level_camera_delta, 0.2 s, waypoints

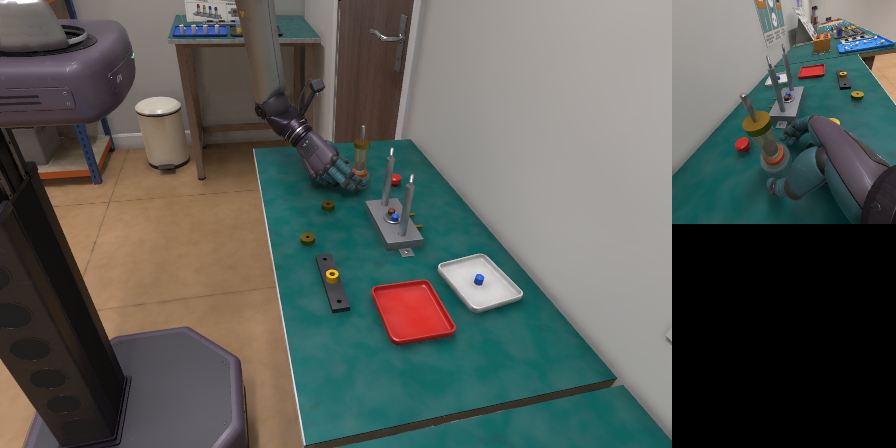R 60 464 817, 74 66 15, 19 0 -98, 60, tips 15 9 124, 23 84 125, 6 84 125, -10 40 63, -22 40 56. Base. Camera 485, 3 59 81, 100 -5 0

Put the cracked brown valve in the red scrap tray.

R500500500500500500501t500499500i500500500m500500500r500500503l501500503 B500500500
